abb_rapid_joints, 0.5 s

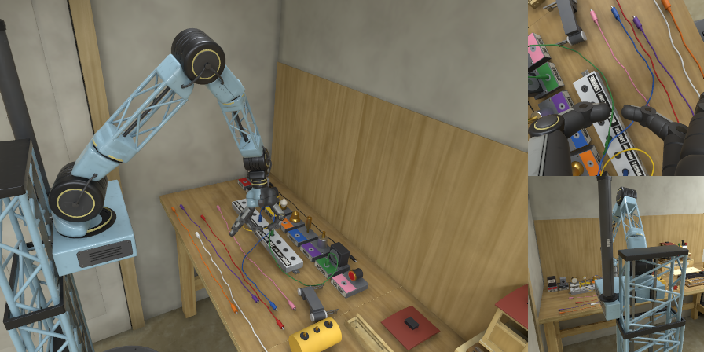R joints 11 39 19 116 -53 38 -101, 646 -38 154, 3 -31 -95, -87 46 -17, 15, tips 0 -21 158, 30 125 157, 0 18 160, -30 124 157. Torso joints 664. Base. Camera 112 -981 973, 42 77 -47, 89 -46 5
MoveAbsJ [10.8,39.2,18.9,116.3,-52.9,38.4,-100.9], vmax, fine, tool0;
g_MoveTo 15.4;
Set_thumb [0.0,-20.6,157.8];
Set_index [30.3,124.9,156.9];
Set_middle [0.0,18.2,160.1];
Set_ring [-30.3,124.4,156.9];
Set_torso [663.7];
Set_base [0.0,0.0,0.0];

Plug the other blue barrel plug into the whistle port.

MoveAbsJ [7.0,44.2,13.7,114.3,-59.8,50.3,-108.8], vmax, fine, tool0;
g_MoveTo 15.8;
Set_thumb [0.0,-21.3,157.8];
Set_index [30.3,124.6,157.2];
Set_middle [0.0,18.6,159.7];
Set_ring [-30.3,124.5,156.8];
Set_base [0.1,0.0,0.0];
